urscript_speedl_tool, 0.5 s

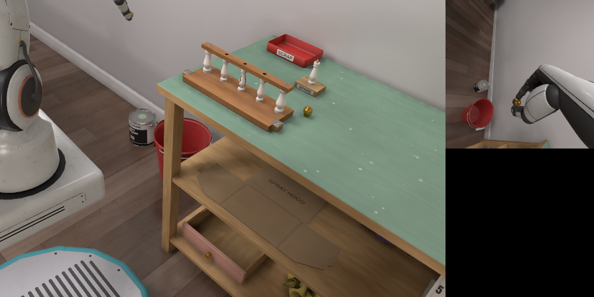R -252 513 1261, 31 92 22, -30 -13 95, 9, tips 22 44 176, 22 86 178, 10 64 89, -15 61 79, -31 60 72. Camera 1462, 7 64 77, 99 -11 0

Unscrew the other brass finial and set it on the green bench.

speedl(in_tool([-0.236, -0.082, -0.017, 0.13, 0.60, 0.69]), a=5)
rq_move(255)
set_thumb([0.000, 0.000, 0.000])
set_index([0.000, 0.000, 0.000])
set_middle([0.000, 0.000, 0.000])
set_ring([0.000, 0.000, 0.000])
set_little([0.000, 0.000, 0.000])
